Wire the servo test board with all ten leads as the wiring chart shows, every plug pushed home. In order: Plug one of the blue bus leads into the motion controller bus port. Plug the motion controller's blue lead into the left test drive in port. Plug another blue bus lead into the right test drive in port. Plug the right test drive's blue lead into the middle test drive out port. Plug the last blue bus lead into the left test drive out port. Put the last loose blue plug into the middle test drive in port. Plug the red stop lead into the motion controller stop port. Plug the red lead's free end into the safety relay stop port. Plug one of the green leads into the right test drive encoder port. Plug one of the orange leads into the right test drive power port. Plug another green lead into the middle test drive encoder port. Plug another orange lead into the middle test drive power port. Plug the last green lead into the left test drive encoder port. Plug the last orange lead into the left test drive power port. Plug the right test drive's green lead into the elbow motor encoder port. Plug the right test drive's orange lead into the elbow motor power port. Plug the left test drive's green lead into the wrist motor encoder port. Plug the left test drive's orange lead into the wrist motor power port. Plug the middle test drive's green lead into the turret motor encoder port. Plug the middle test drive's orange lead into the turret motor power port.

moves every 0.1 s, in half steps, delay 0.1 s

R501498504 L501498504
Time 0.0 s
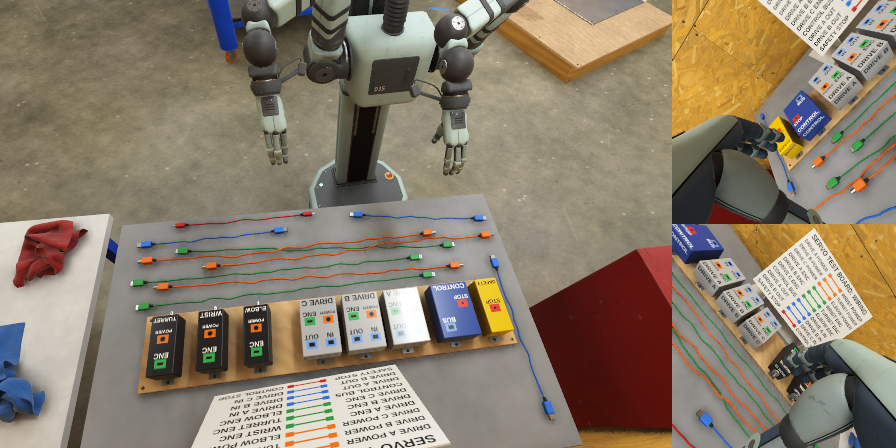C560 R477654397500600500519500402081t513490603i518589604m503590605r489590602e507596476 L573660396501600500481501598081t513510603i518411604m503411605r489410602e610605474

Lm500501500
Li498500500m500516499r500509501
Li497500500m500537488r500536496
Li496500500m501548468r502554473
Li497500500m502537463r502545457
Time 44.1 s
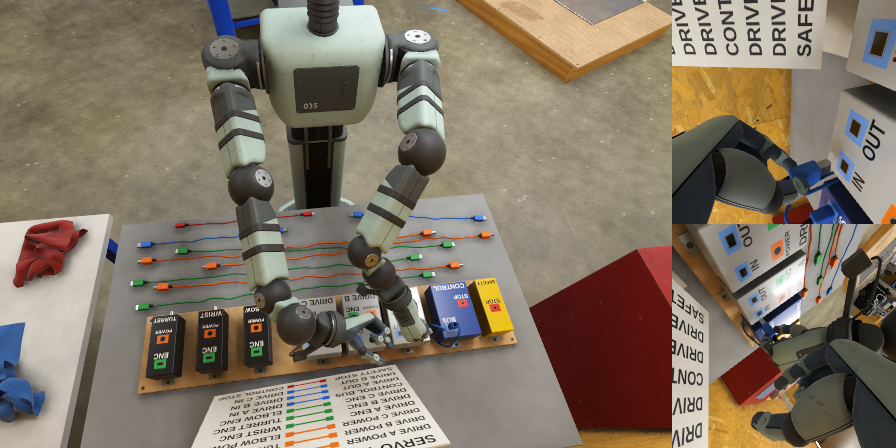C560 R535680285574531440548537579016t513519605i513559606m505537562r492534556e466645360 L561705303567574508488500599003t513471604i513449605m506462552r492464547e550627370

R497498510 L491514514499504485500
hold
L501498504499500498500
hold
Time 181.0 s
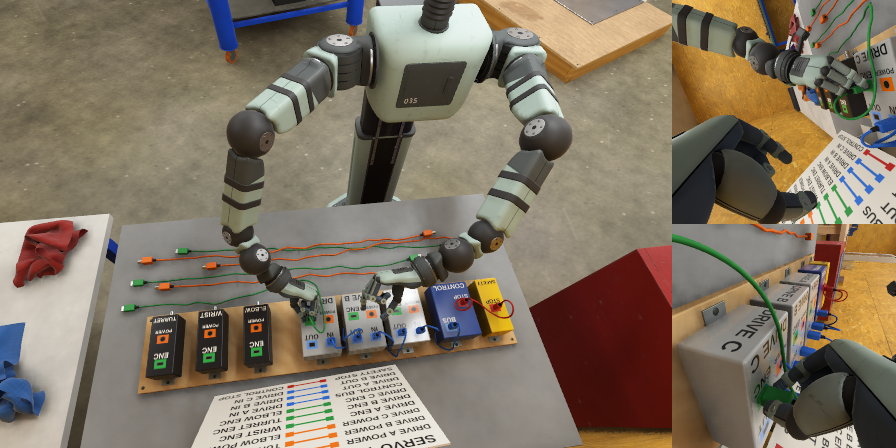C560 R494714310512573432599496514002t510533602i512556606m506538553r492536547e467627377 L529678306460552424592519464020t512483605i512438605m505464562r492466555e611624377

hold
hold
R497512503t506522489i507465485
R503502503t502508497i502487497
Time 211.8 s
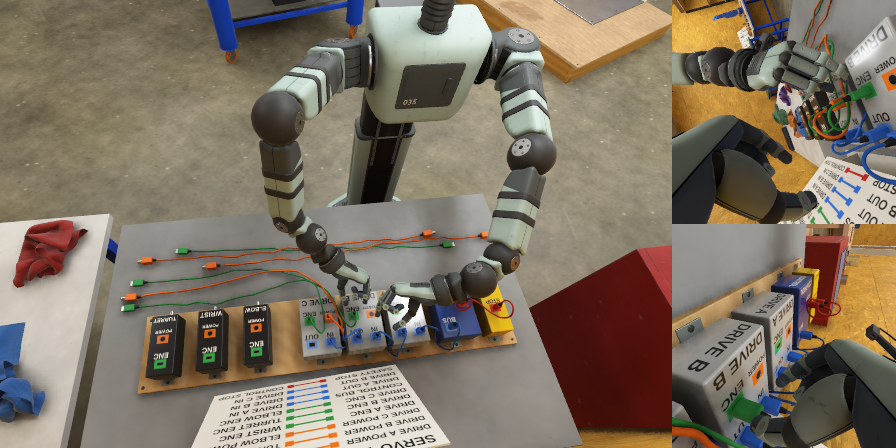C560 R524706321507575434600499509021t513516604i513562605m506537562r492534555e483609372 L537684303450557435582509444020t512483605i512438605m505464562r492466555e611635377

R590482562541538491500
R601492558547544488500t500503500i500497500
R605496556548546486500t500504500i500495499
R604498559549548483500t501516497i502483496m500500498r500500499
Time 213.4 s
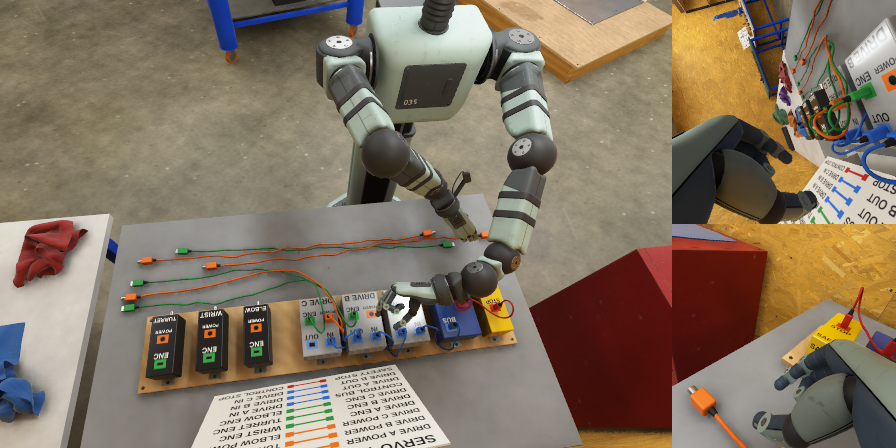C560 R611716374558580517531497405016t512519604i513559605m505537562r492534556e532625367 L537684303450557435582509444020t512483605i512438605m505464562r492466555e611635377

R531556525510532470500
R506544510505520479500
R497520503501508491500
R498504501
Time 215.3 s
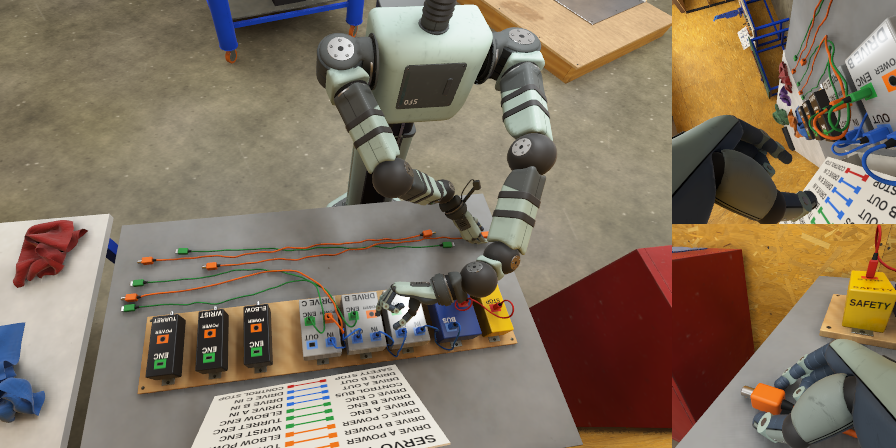C560 R626733380574567508511500401016t512519604i513559605m505537562r492534556e541656375 L537684303449557435582509444020t512483605i512438605m505464562r492466555e611635377

hold
Rt500501500i500499500
Rt500504500i500495500
hold
Rt500504500i500495500
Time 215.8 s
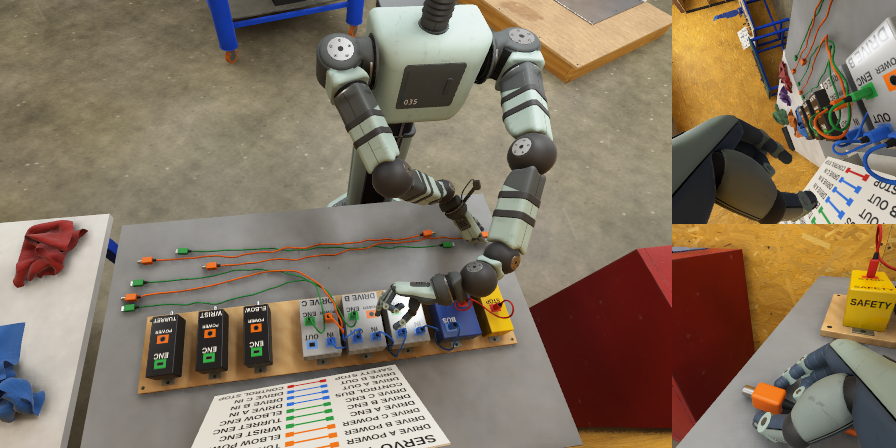C560 R626733380574567508511500401014t513520604i513558605m505537562r492534556e541656375 L537684303449557435582509444020t512483605i512438605m505464562r492466555e611635377

Rt500504500i500495500
Ri500495500
Rt500503500
Ri500496498
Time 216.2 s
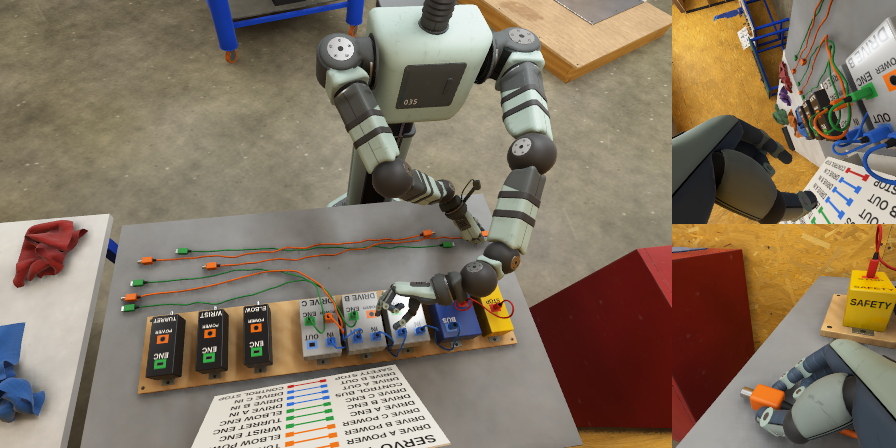C560 R626732380574567508511500401008t513524604i513553606m505537562r492534556e541656375 L537684303449557435582509444020t512483605i512438605m505464562r492466555e611635377

Rt500507498i501492497m500500498r500500498
Rt501511497i502489496m500500497
Rr500500497
Rt501512497i502489497m500500497
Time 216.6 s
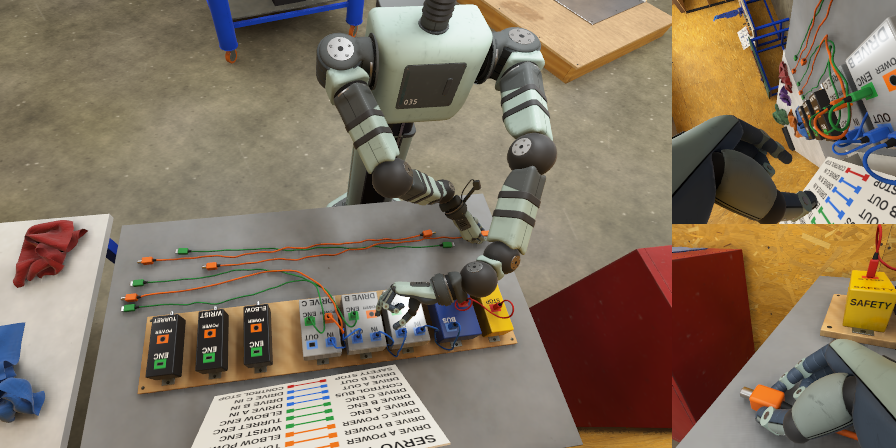C560 R626732380574567508511500401007t512525604i513551605m505537561r492534554e541656375 L537684303449557435582509444020t512483605i512438605m505464562r492466555e611635377

Rm500500497r500500498
Rr500500498
hold
Rm500500497r500500498
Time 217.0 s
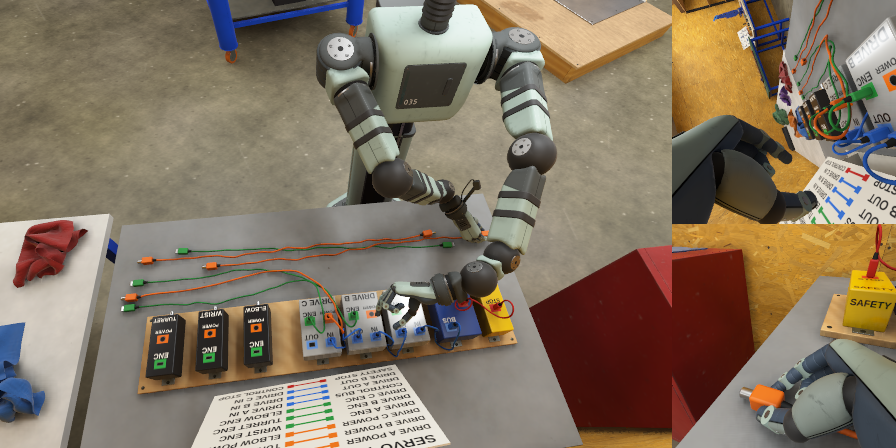C560 R626732380574567508511500401006t513525604i513551606m506537557r492534551e541656375 L537684303449557435582509444020t512483605i512438605m505464562r492466555e611635377

hold
Rr500500498
Rm500500498r500500498
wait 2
R489472500500496504500t501510497m500501499r500501499
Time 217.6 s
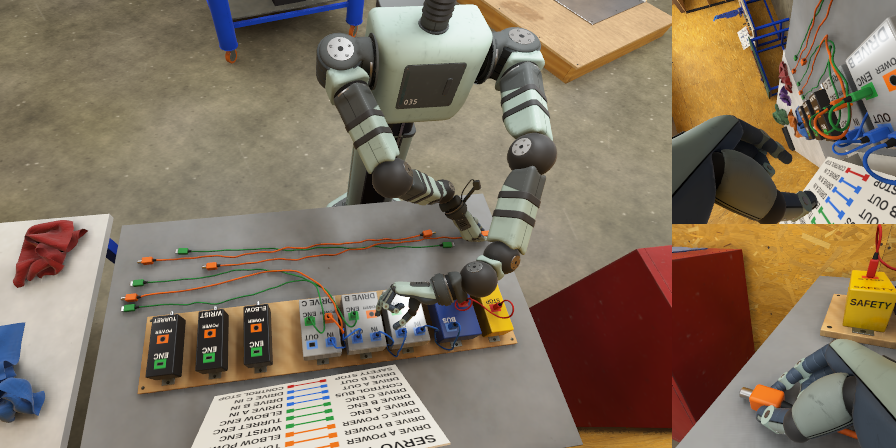C560 R626732380574567508511500401006t513525604i513551606m506537553r492534548e541656375 L537684303449557435582509444020t512483605i512438605m505464562r492466555e611635377

R475448497497490510500
R441446491492484514500
R407458486489480517500t502510497i501490497r500501499
R387468484488478520500
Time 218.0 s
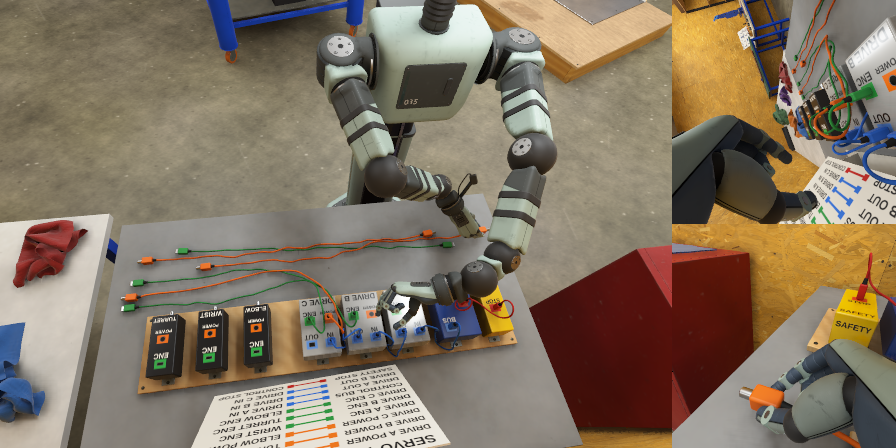C560 R617724378568573511519497402007t513525604i514551605m506538553r492535548e535647370 L537684303449557435582509444020t512483605i512438605m505464562r492466555e611635377

R382476483486478520500
R380480484486478520500r499501500e460418490
R382482483486478520500e454432492
R380482484486478520500e446440493
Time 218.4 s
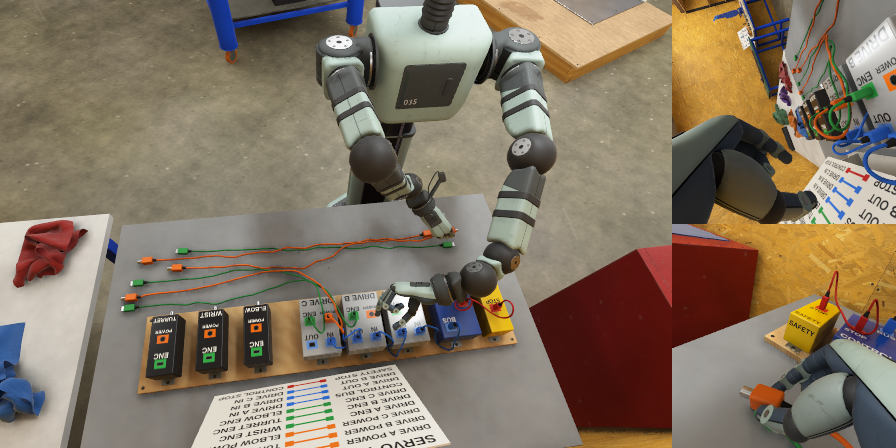C560 R591719375554583514536492407007t513526604i513551606m506538553r491536547e526628365 L537684303449557435582509444020t512483605i512438605m505464562r492466555e611635377

R380482484486478520500
R380480482486478518500
R380480484486478518500
R380482484486476520500
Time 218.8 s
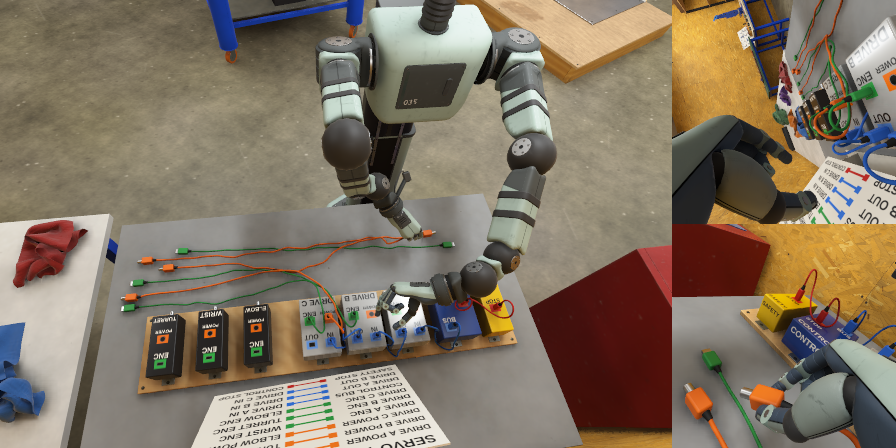C560 R565715371539591512551489415007t513526604i513551606m506538553r491536547e513617364 L537684303449557435582509444020t512483605i512438605m505464562r492466555e611635377

R381482486486476520500
R381480486486478520500
R383482485486478520500
R383482485486478520500
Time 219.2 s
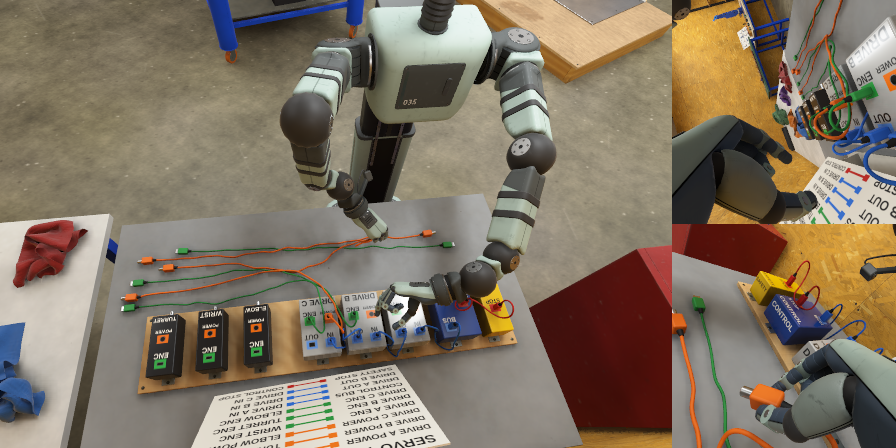C560 R538711367524597508566490426007t514526604i513551606m506538553r491536547e495607368 L537684303449557435582509444020t512483605i512438605m505464562r492466555e611635377

R383482485486478520500
R383480485486478520500
R384480482486478520500
R386480477483476522500t500509497e481474522
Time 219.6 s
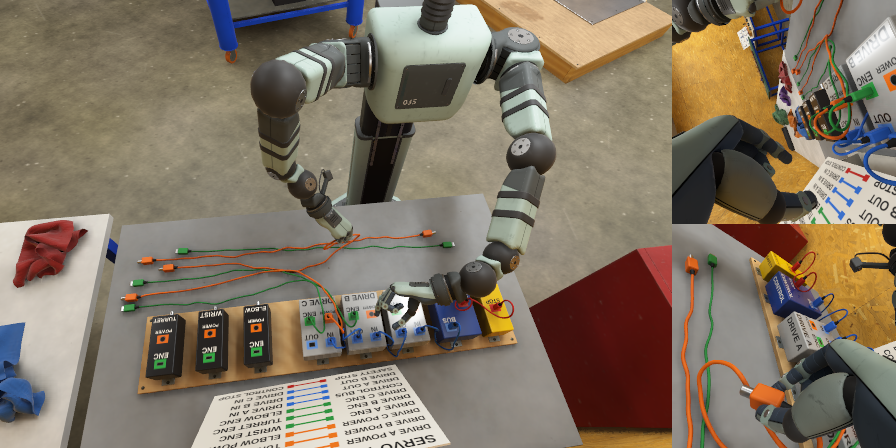C560 R512707363509600500579493438007t514526604i513551606m506538553r491536547e484598376 L537684303450557435582509444020t512483605i512438605m505464562r492466555e611635377

R399476466479472523500 L504498505
R445472440472466522500 L508498505
R497468413465460520500 L515498505
R539468401462460517500 L522498507
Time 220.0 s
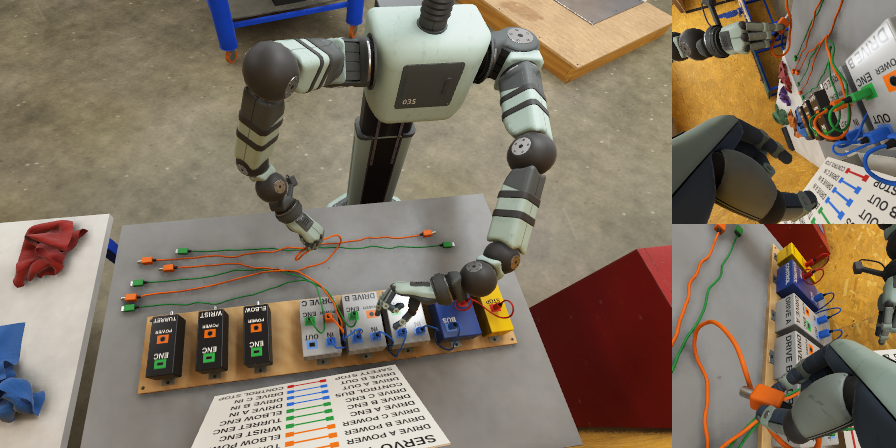C560 R495702352495598482591497459007t513525604i513551606m506538553r491536547e481592380 L537684303450557435582509444020t512483605i512438605m505464562r492466555e611635377

R561470402464462512500 L527498509
R572474408465466509500 L529498508
R577480415467468508500 L527498509
R589492431470472505500 L527498509
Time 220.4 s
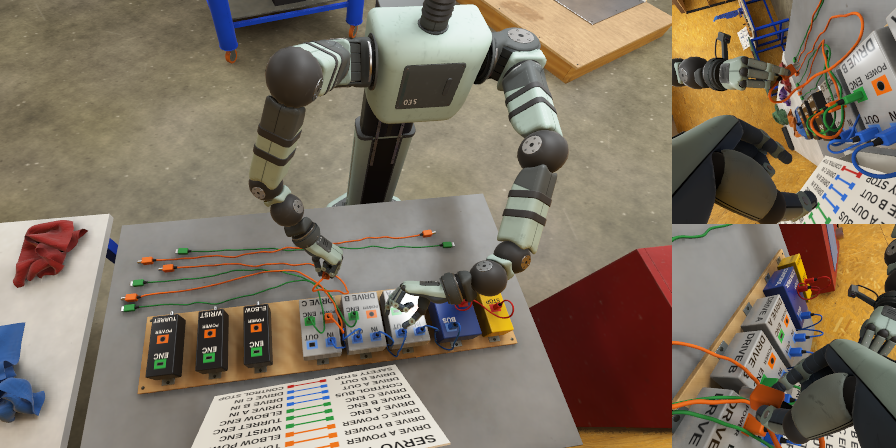C560 R508696330495589456599499486007t513525604i513551606m506538553r491536547e490592377 L543684304450557435582509444020t512483605i512438605m505464562r492466555e615632377

R604506447475476503500 L526496507
R605520460479480502500 L522498507
R596530470480482499500 L517498506
R557540480482482498500 L508498505
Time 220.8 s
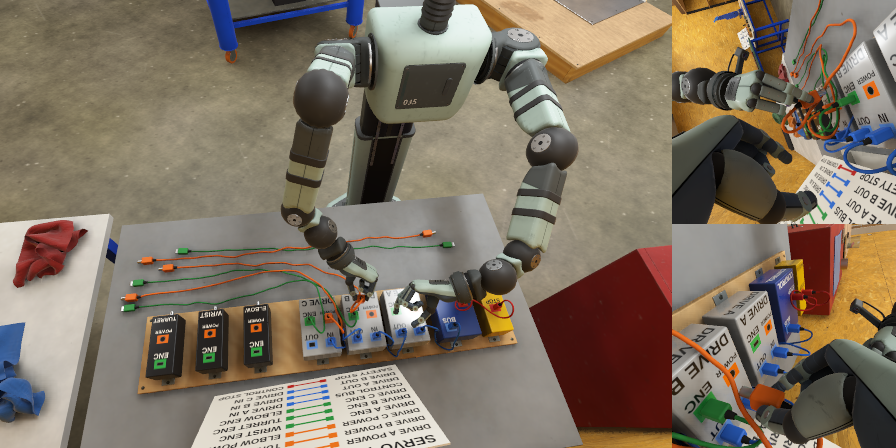C560 R529698318502580441600500504007t513525604i513551606m506538553r491536547e501597371 L548684304450557435582509444020t512483605i512438605m505464562r492466555e619630377

R522544490484484498500
R500528496489492498500
R498510501
hold
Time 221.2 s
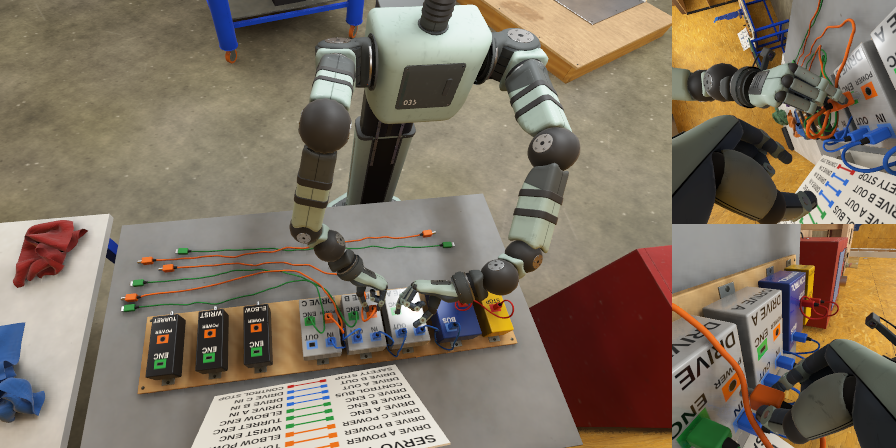C560 R534706315508574434599500512007t513525604i513551606m506538553r491536547e503608367 L548684304450557435582509444020t512483605i512438605m505464562r492466555e619630377

hold
hold
hold
R501498502 L501498504
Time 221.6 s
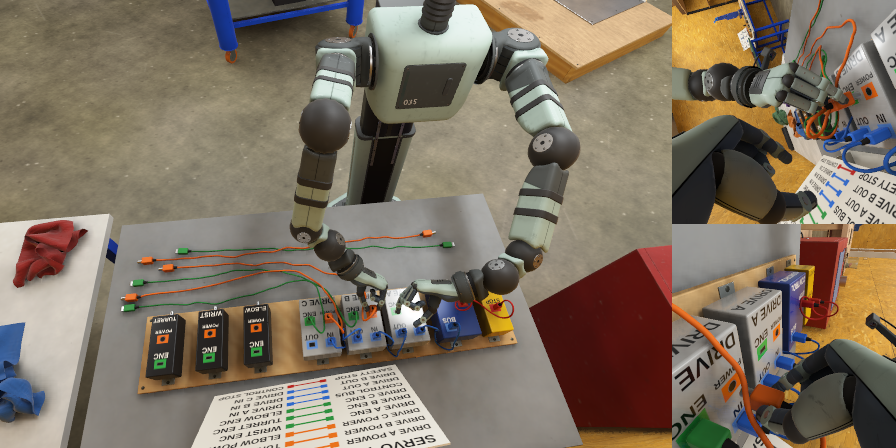C560 R534705315508574433599500512007t513525604i513551606m506538553r491536547e503608367 L548684304450557435582509444020t512483605i512438605m505464562r492466555e619630377

R503496501
hold
L504498505
hold
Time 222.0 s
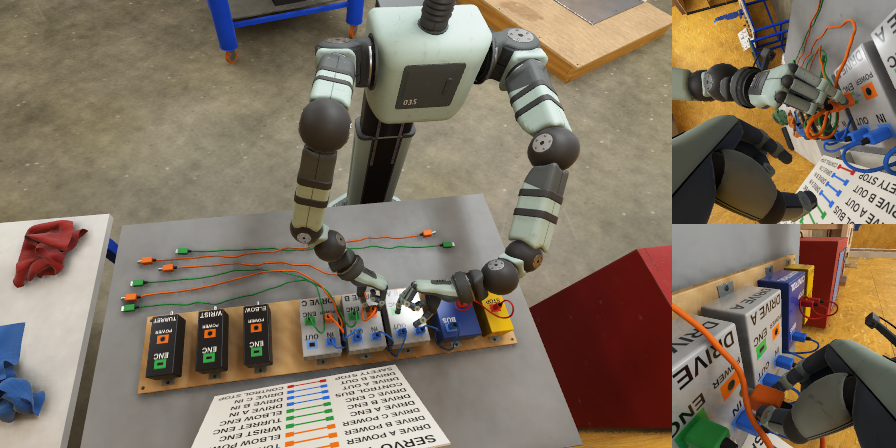C560 R534705315508574434599500512007t513525604i513551606m506538553r491536547e503608367 L548684304449557435582509444020t512483605i512438605m505464562r492466555e619630377

L501498504
R501504504
R502514506497498497500
R502516506
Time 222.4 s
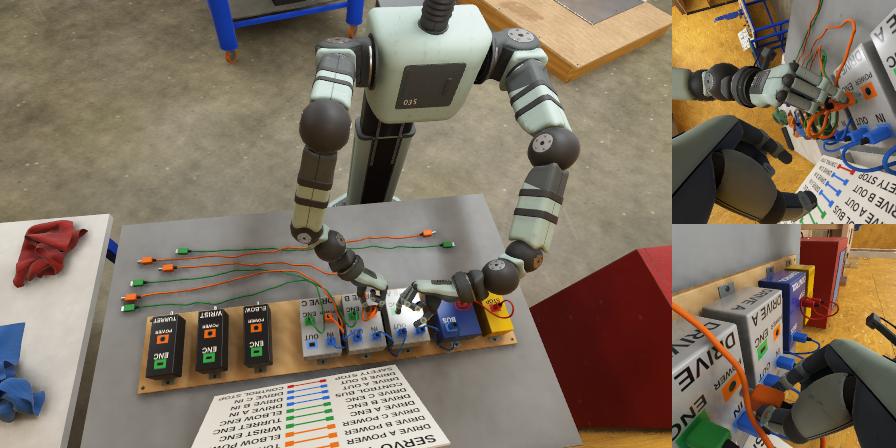C560 R534706315509574433599500513007t513525604i513551606m506538553r491536547e503608367 L548684304450557435582509444020t512483605i512438605m505464562r492466555e619630377

hold
R501500502499502498500
R501498502
R501498504500500500500
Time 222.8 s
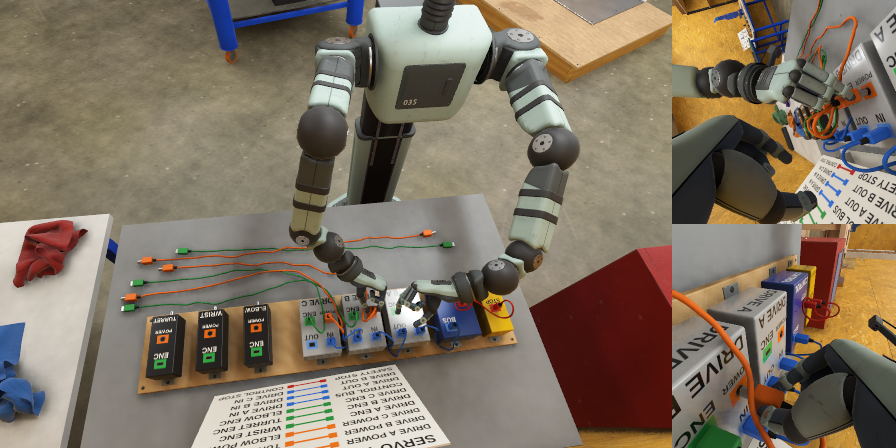C560 R534708315510573432599498512007t513525604i513551606m506538553r491536547e502611366 L548684304450557435582509444020t512483605i512438605m505464562r492466555e619630377

hold
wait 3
R501498504496500500500t500512497i502487496
R501500504494500500500i502486495
R501504502t501513496
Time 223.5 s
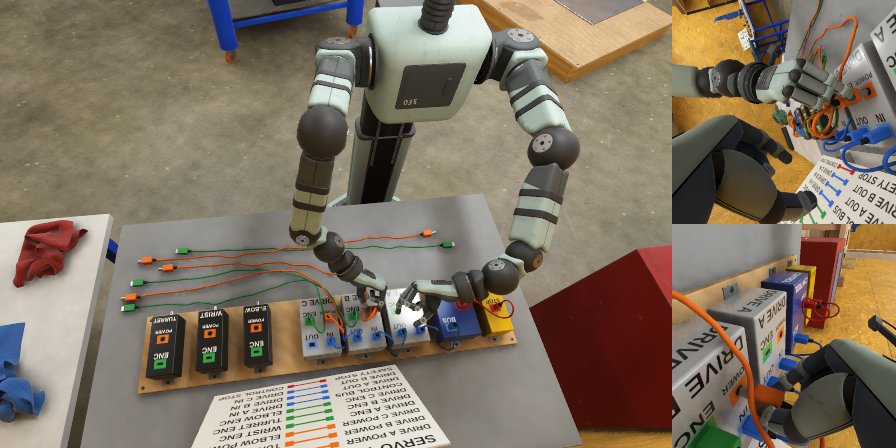C560 R534708315510572432599498513007t513525604i513551606m506538553r491536547e502611366 L548684304450557435582509444020t512483605i512438605m505464562r492466555e619630377

R501508502
R501510502
R501508502
hold
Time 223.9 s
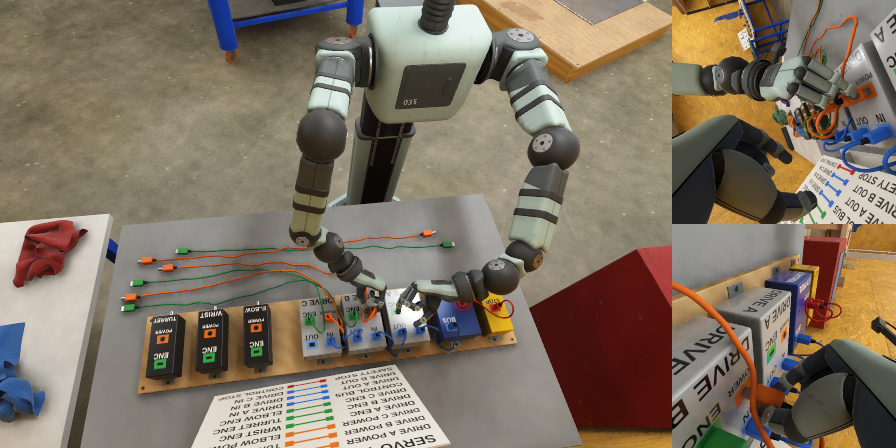C560 R534709315510571431599498513006t513525604i513551606m506538553r491536547e502613366 L548684304450557435582509444020t512483605i512438605m505464562r492466555e619630377

R500504504500500500500
hold
hold
R496510501t502517495i503483493
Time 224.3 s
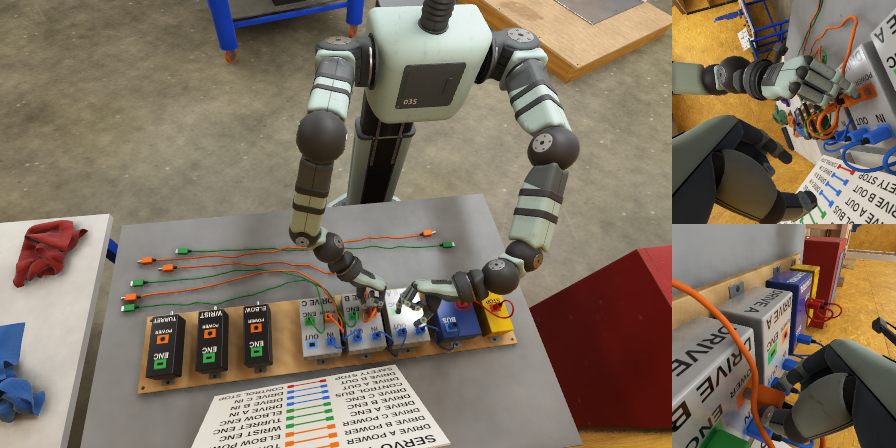C560 R534710315511571430599498513006t512525604i513551606m506538553r491536547e502614365 L548684304450557435582509444020t512483605i512438605m505464562r492466555e619630377

R493516503t504528488i506472486m500499501r501500501
R490520502t505536481i508465478
R487520501
R487518501m500501500r500500499
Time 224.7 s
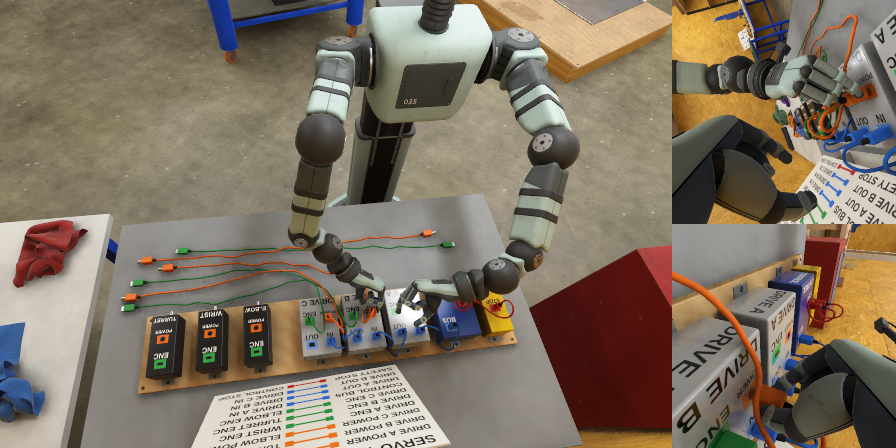C560 R534711315511571430599497513005t512527604i513551605m506537553r492536548e501616365 L549684304449557435582509444020t512483605i512438605m505464562r492466555e619631377

Rt506535481i508464477
Ri508463477
hold
R490516502
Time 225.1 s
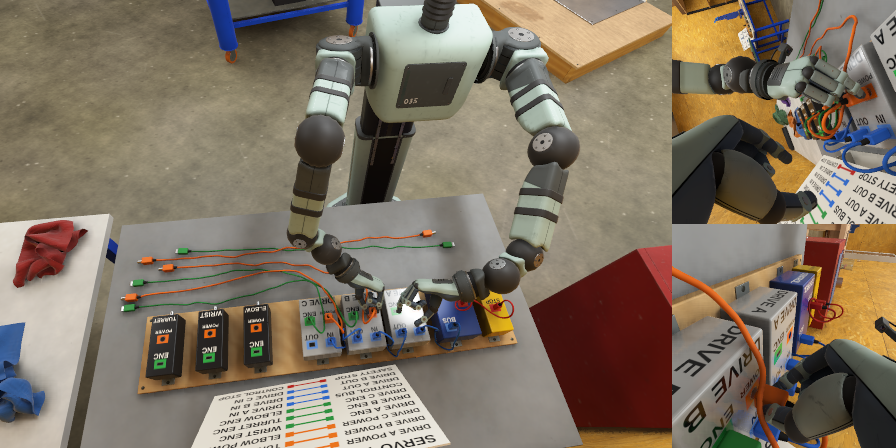C560 R534712315512570430599497513004t511529603i513552606m506538553r492536547e500617365 L549684304449557435582509444020t512483605i512438605m505464562r492466555e619631377

R487520501
R484524502
R481528501
R478532500
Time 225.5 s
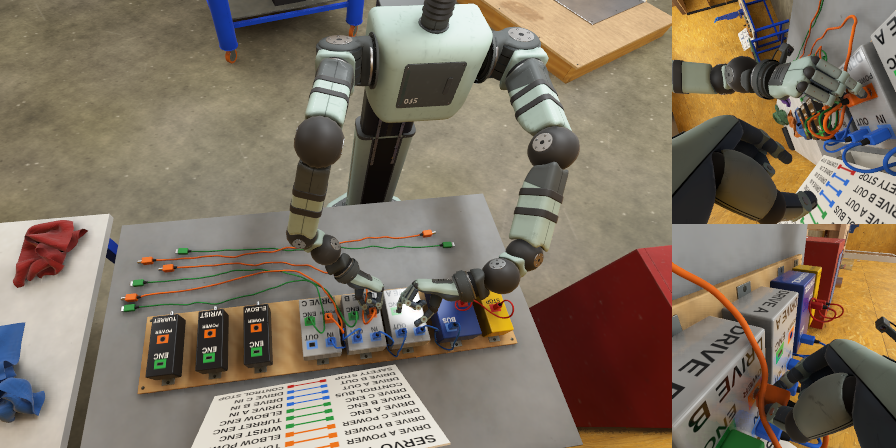C560 R533712315512570430599497513003t509530603i513554606m506538553r492536547e500618365 L549684305449557435582509444020t512483605i512438605m505464562r492466555e619631377

R480530499
R480532499
Rt509527484i509456475m500500499
R483526500
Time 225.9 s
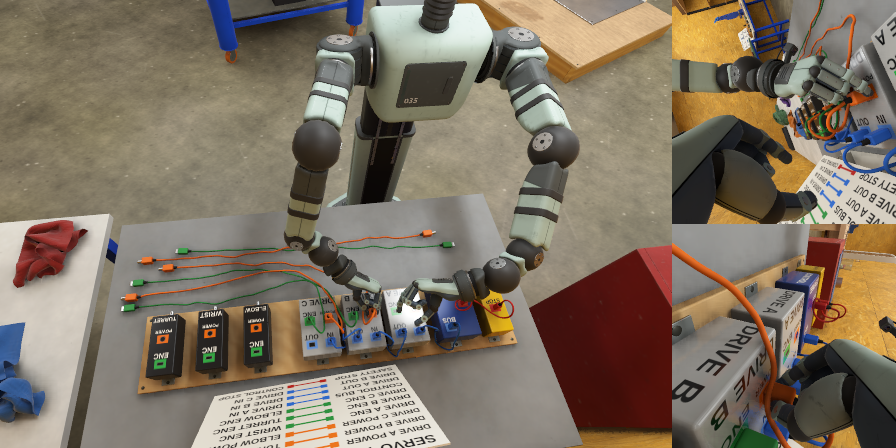C560 R532714315512570430599496513001t507535601i512559606m506538553r492536547e499620365 L549684305449556435582509444020t512483605i512438605m505464562r492466555e619631377

hold
hold
R494514500t510524486i510454476
R501504502t509515493i507463485m500499502r500499502
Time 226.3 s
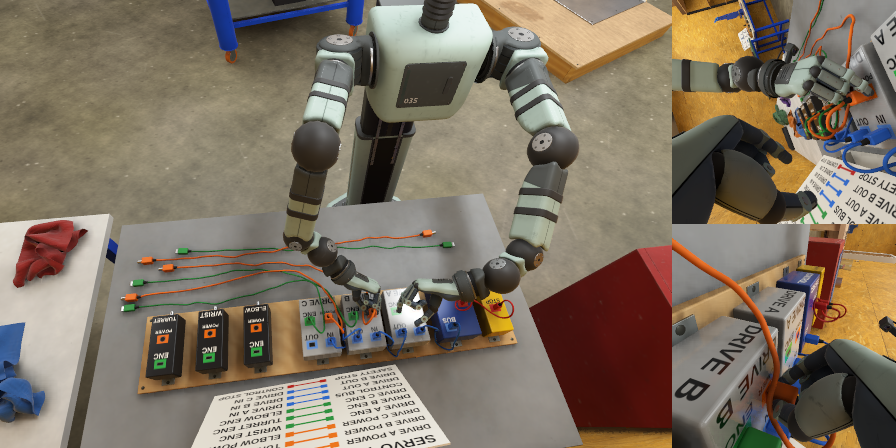C560 R532715315513570430599496514000t507537600i512560606m506538552r492536547e499621365 L549684305449557435582509444020t512483605i512438605m505464562r492466555e619631377

R508496503t507496502i503484496m500499505r500499504
R512490504t505483504i501501499m500499508r500498508
R510488503t504483503i500506499m500499505
R506488504t503484501i499508499
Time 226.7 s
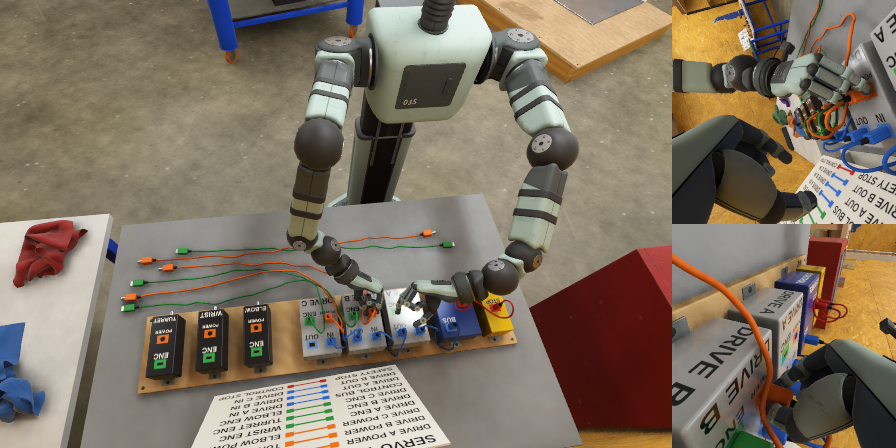C560 R533714315511571431599498513005t511528603i513556606m506537557r492535551e501617365 L548684304449557435582509444020t512483605i512438605m505464562r492466555e619631377

R504492505t501492500m499500502r500500502
Rt500498500i500501500m499500503
hold
Rt499501500m500500502
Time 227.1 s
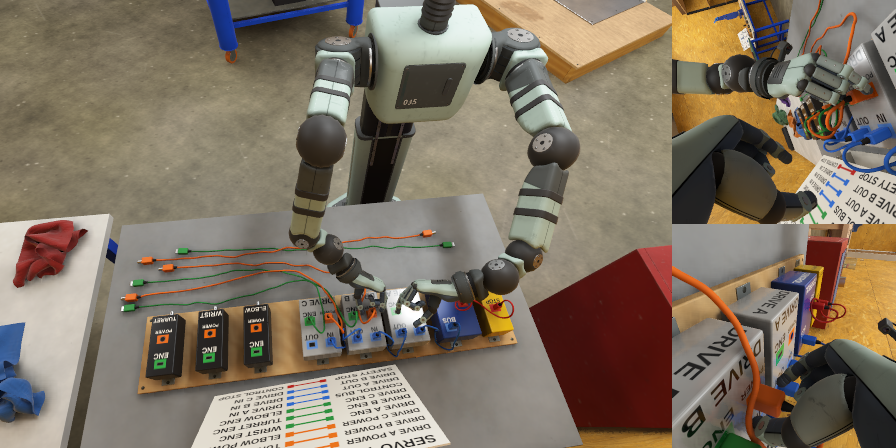C560 R534712315510571431599498513022t513515604i512563605m505536561r492534555e502616365 L548684304449557435582509444020t512483605i512438605m505464562r492466555e619630377

R501498504t500501500
hold
R500494506
R499480520
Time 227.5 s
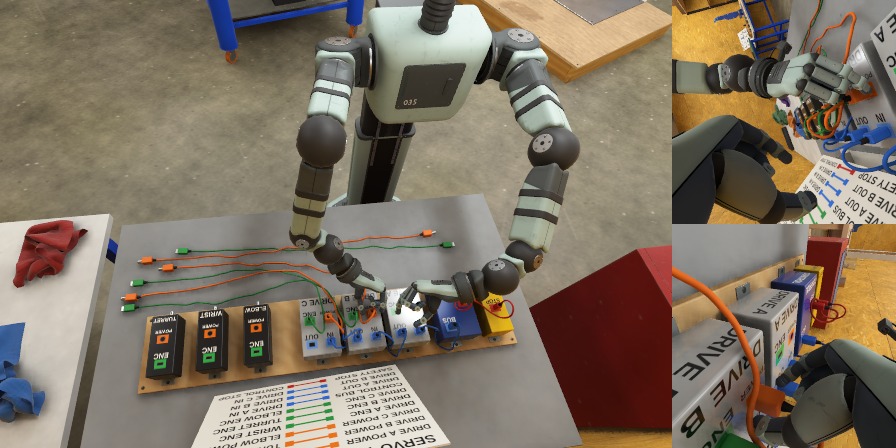C560 R534712315510571431599498513020t513516604i513562605m505536562r492534555e502616365 L548684304450557435582509444020t512483605i512438605m505464562r492466555e619630377

R498462539502502499500
R510456554512512498500
R526458563523524493500
R544472558535534491500
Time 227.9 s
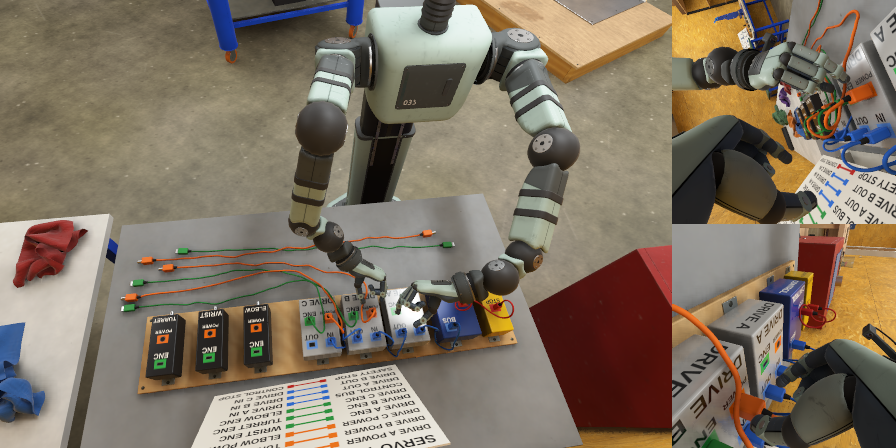C560 R534706322509574433600497509020t513517604i513562605m505536562r492534555e502607367 L548684304450557435582509444020t512483605i512438605m505464562r492466555e619630377

R554488552544542487500t500502500i500499500
R557496547546544487500t500501500
R558498544548546486500t501511498i501490498m500500499r500500499
R557498547547546484500t500501500i500499500m500501500r500499500
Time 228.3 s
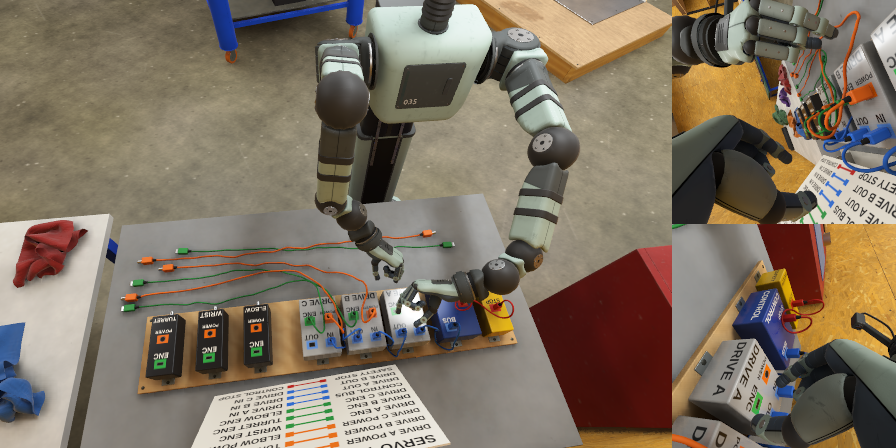C560 R545703334500590456597490478019t513517604i513562605m505536562r492534555e511597371 L548684304449557435582509444020t512483605i512438605m505464562r492466555e619630377

R557502549547546482500t500503500i500497500r500499500
R558506551543546479500t501514496i502486496m500500499r500500499
R558512551542546475500t500498500i499500500m500500501r500501500
R557518553540546470500t499496501
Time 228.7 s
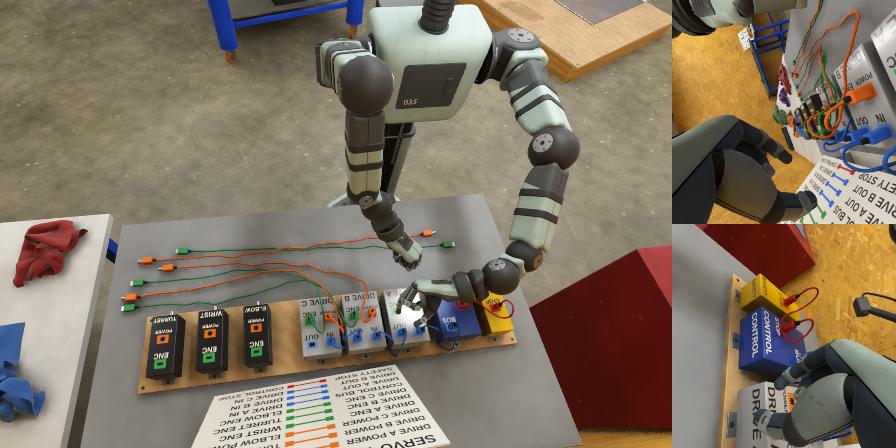C560 R557704345503599488582491444010t513524604i513556604m505537562r492533555e519593374 L548684304449557435582509444020t512483605i512438605m505464562r492466555e619630377

R558522555537546467500m500500501r500500501
R558526555533546464500
R558532557530548461500
R557534560527548458500t500499500
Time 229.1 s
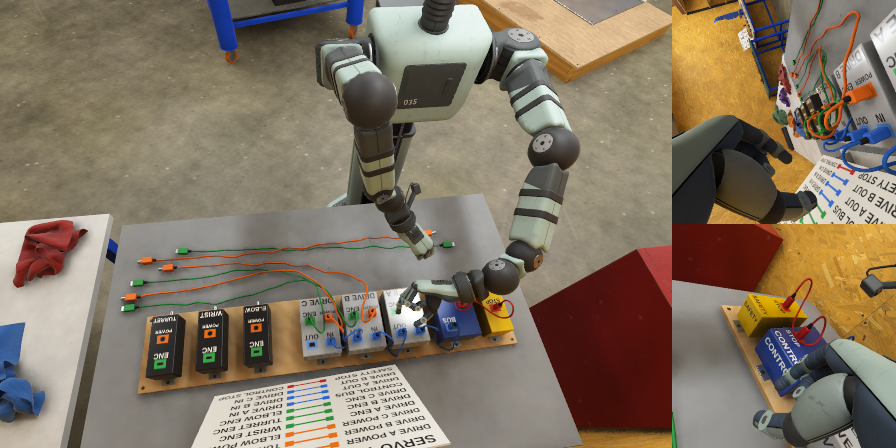C560 R570709356527596511557493418015t512520605i512558605m505537563r492534555e521600371 L548684304449557435582509444020t512483605i512438605m505464562r492466555e619630377

R557538560525546458500
R550544553521544460500
R541550544517542461500
R523554527511534468500
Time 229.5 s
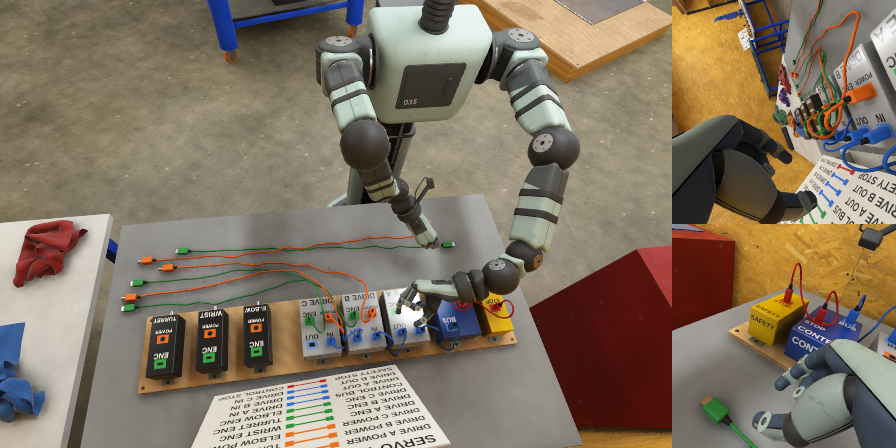C560 R583717368559580512524497403015t512520605i512558605m505537563r492534556e521621365 L548684304450557435582509444020t512483605i512438605m505464562r492466555e619630377

R508554514505526474500
R500532506501514487500
R500512504
hold
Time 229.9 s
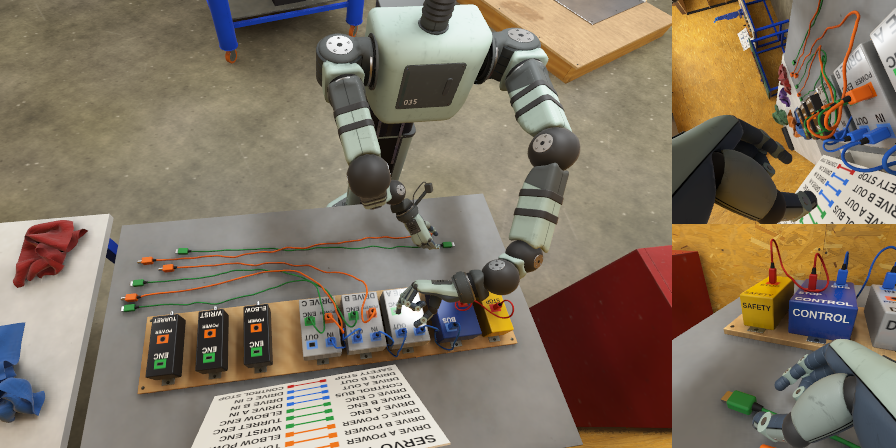C560 R587727372574567504504501400016t512520605i512558605m505537563r492534556e526643366 L548684304450557435582509444020t512483605i512438605m505464562r492466555e619630377

hold
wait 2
R498498501
R496498501
hold
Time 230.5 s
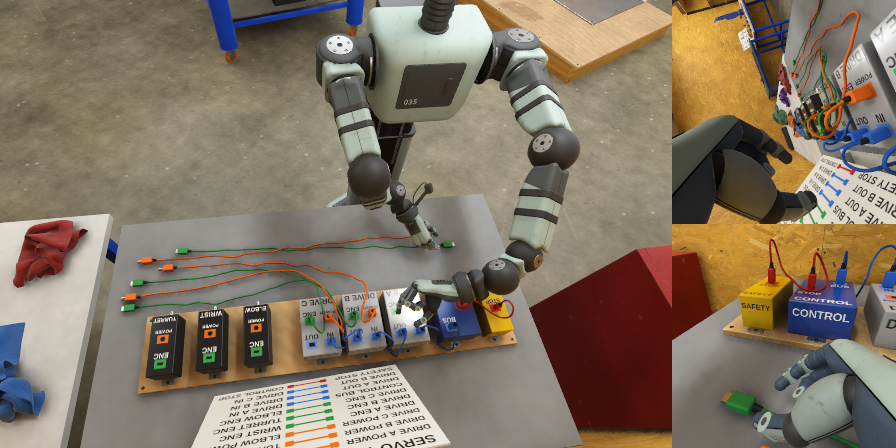C560 R587727371574567503504500400016t512520605i512558605m505537563r492534556e526643366 L549684304449557435582509444020t512483605i512438605m505464562r492466555e619631377

hold
hold
R524510501499496498500
R548522501499494498500
R544530502499494498500
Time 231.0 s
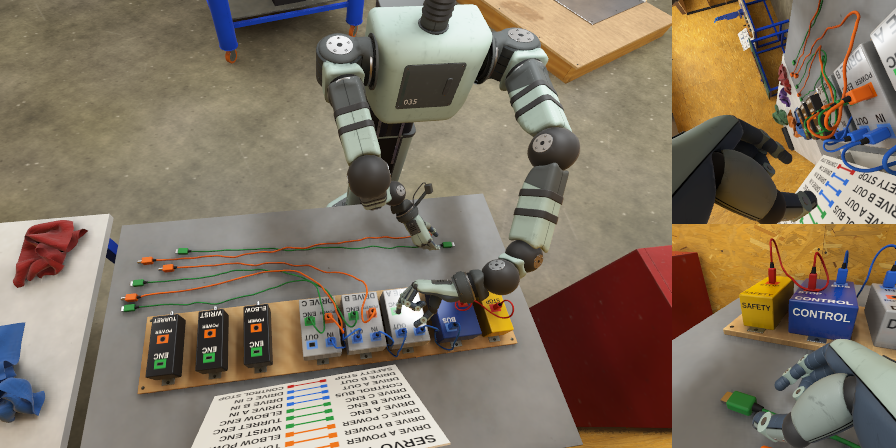C560 R588728371574567504505500400016t512520605i512558605m505537563r492534556e526644366 L548684304449557435582509444020t512483605i512438605m505464562r492466555e619630377

R529530502
R513520501498498501500
hold
Ri500501501
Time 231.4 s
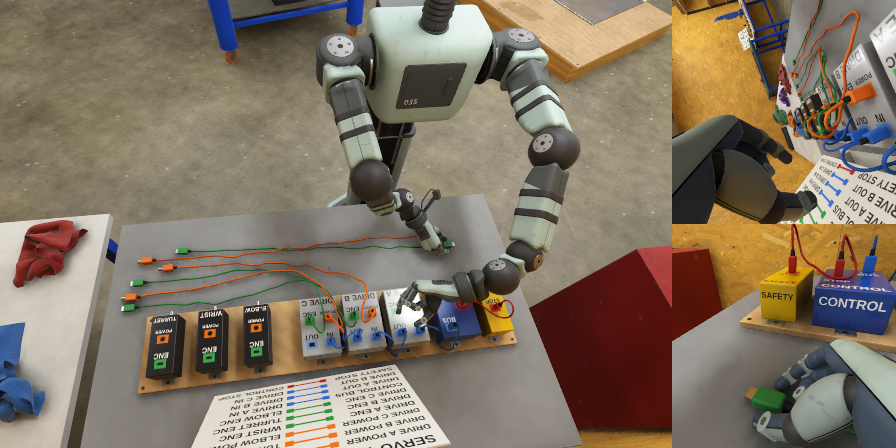C560 R595733371575566506508500400015t513519605i512558605m505537563r492534556e528649368 L549684304449557435582509444020t512483605i512438605m505464562r492466555e619630377

hold
Ri500502501
R499498503t498500500
R499496503t499502500i500499500
R499496503t499506500i500494500
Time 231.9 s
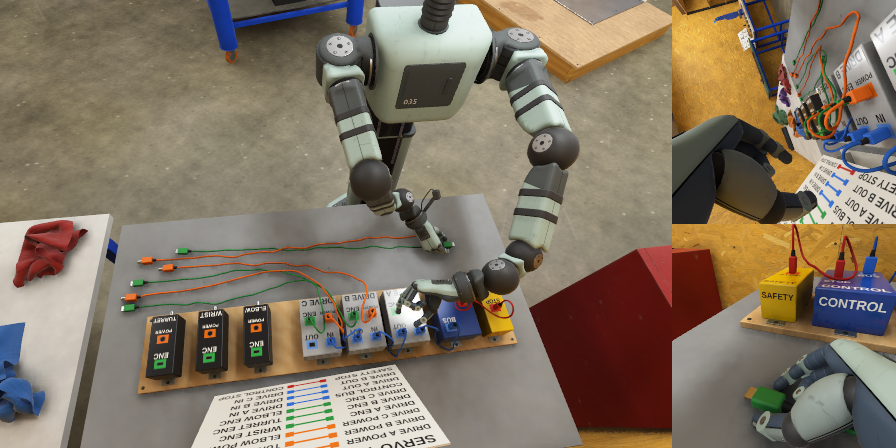C560 R595733371574567506508499400015t513519605i513558606m505537563r492534556e528649368 L548684304449557435582509444020t512483605i512438605m505464562r492466555e619631377

hold
Rt500505500i500494500
Rt500505500i500494500
Rt500501499i500497499
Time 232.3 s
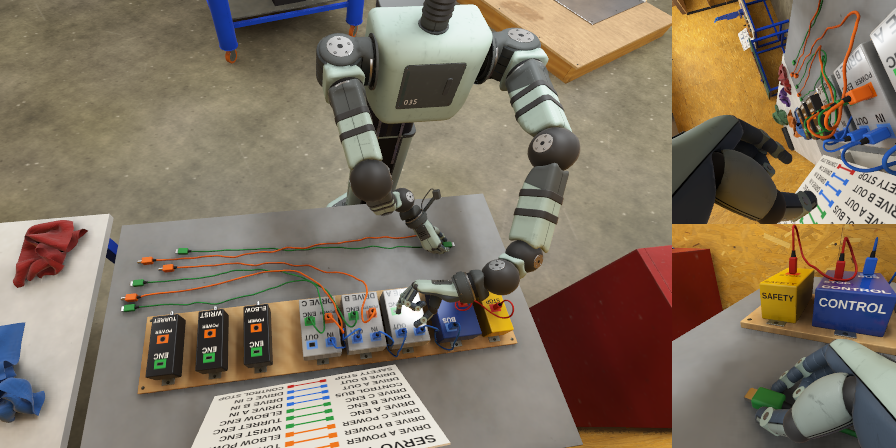C560 R595733371574567506508499400008t513524605i513553606m505537563r492534556e528648368 L548684304449557435582509444020t512483605i512438605m505464562r492466555e619630377

Rt500506498i501493498m500500499r500500499
Rt501510497i502490496m500500497r500500497
Rt501513496i502489496
Rm500500497
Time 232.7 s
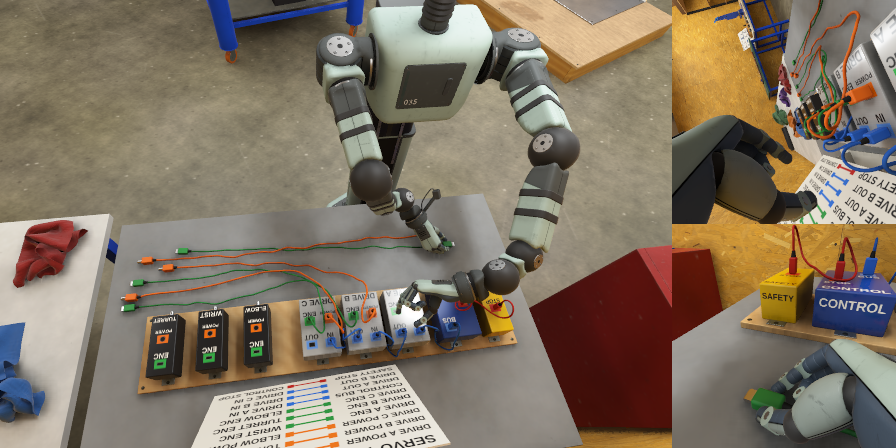C560 R595733371574567506509499400007t512525604i513551605m505537562r492534555e528648368 L549684304449557435582509444020t512483605i512438605m505464562r492466555e619630377

Rm500500497r500500498
Rr500500498
Ri501489496m500500497r500500498
hold
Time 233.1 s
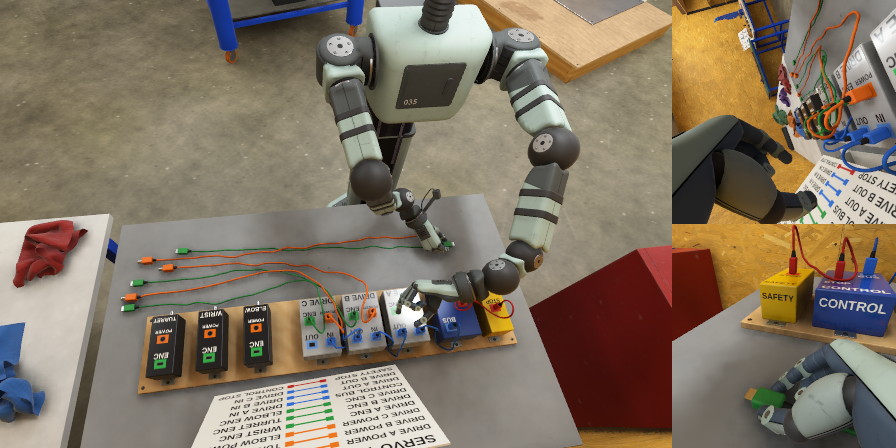C560 R595733371574567506509499400006t512526604i513551605m505537558r492534552e528648368 L549684304449557435582509444020t512483605i512438605m505464562r492466555e619630377

Rm500500497r500500498
hold
hold
R489470500500494504500t501511497m500500498r500501498
R473444497498488511500
